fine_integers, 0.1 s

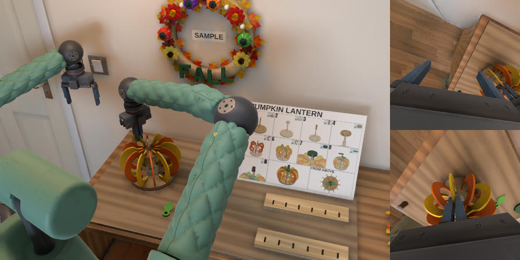R 667 321 166, 0 0 -100, 97 -24 0, 4. L 639 574 265, 0 0 -100, 42 -91 0, 110. Camera -173 -580 1022, 66 49 -57, 57 -82 -5
66704,32147,16587,-24683,-19424,-4,433,63895,57406,26507,30631,6829,39,11000

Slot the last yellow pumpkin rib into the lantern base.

66703,32157,15429,-24682,-19424,3,34,63908,57404,26499,30628,6822,34,11000
